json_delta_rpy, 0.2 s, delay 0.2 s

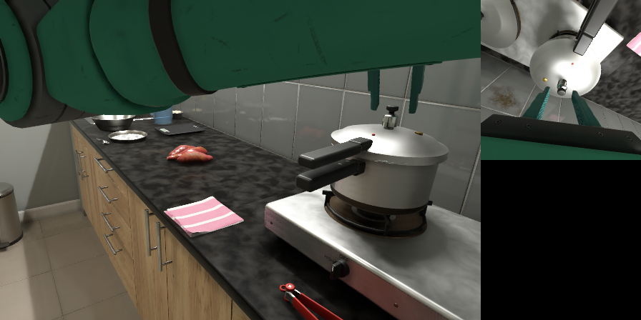R 490 363 1168, 23 41 -88, -91 41 -4, 56. Camera 298 -302 1256, -14 93 -32, 99 16 4

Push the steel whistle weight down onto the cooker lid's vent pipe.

{"arm": {"position": {"x": -12.1, "y": -15.7, "z": 32.2}}}
